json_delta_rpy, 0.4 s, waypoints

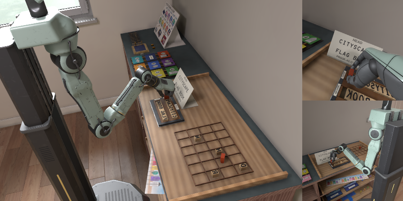R 509 242 906, 0 31 -95, 100 -1 0, 10, tips 20 36 148, 21 78 149, 8 54 76, -13 51 67. Base. Camera 280 -1024 1802, 9 81 -58, 98 -19 -12

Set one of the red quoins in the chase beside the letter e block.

{"arm": {"position": {"x": 0.4, "y": 0.2, "z": -13.2}, "rotation": {"roll": 0.0, "pitch": -0.1, "yaw": 0.0}, "grip": 0.00, "thumb": {"thumb_x": 0.4, "thumb_y": 9.3, "thumb_z": -2.5}, "index": {"index_x": 1.3, "index_y": -9.4, "index_z": -2.5}, "middle": {"middle_x": 0.0, "middle_y": -0.2, "middle_z": 0.0}, "ring": {"ring_x": 0.0, "ring_y": -0.6, "ring_z": 0.6}}}
